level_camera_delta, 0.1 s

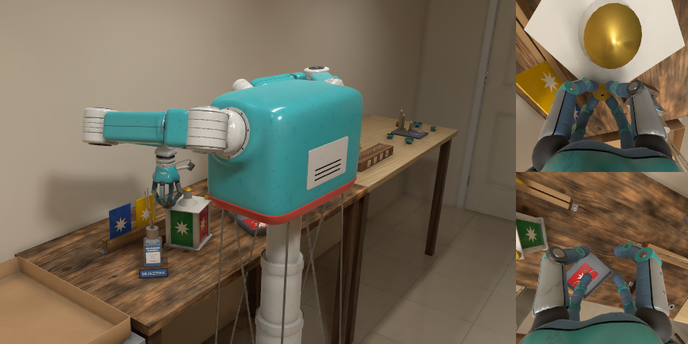R -91 563 1867, -26 95 16, 85 14 50, 50, tips 0 -32 123, 32 0 123, 0 32 123, -32 0 122. L -270 675 1594, 1 100 1, 98 -1 -19, 19, tips 0 16 123, 16 0 122, 0 -16 122, -16 0 122. Base. Camera 829, 1 33 94, 100 -3 0

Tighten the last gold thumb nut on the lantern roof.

R500500500500500500501t500500500i501500500m500500500r500500500 L499499499501559501485t500489494i482500490m500517491r517500491 B500500500
